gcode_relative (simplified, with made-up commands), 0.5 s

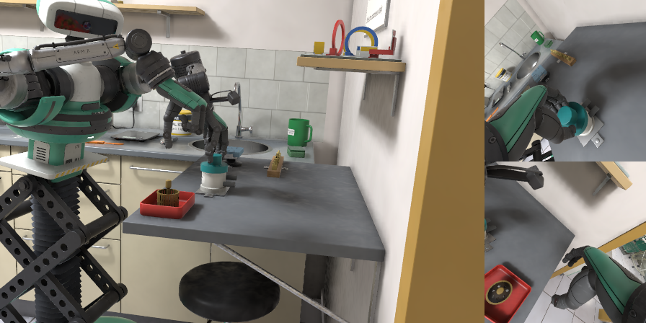R 534 -286 179, 0 1 -100, 97 26 1, 70, tips 15 4 124, 24 89 126, 6 89 125, -10 40 66, -22 39 59. L 500 -15 99, 0 -1 -100, -13 -99 0, 40, tips 15 -20 124, 21 -74 125, 4 -74 126, -12 -74 122, -28 -76 109. Base. Camera 893 -1155 348, -26 94 -21, 96 28 6

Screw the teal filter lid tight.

T1 G91 G1 X0.0 Y0.0 Z0.0 A0.0 B0.0 C0.0 S69.7
T2 G91 G1 X-0.3 Y0.3 Z-0.2 A0.1 B-0.1 C0.7 S17.4
T2 M100 (thumb) 3.3 -26.9 -9.4
T2 M100 (index) -0.3 14.6 -4.4
T2 M100 (middle) 1.0 7.5 -3.3
T2 M100 (ring) 0.0 5.7 0.0
T2 M100 (little) -0.1 3.5 0.0
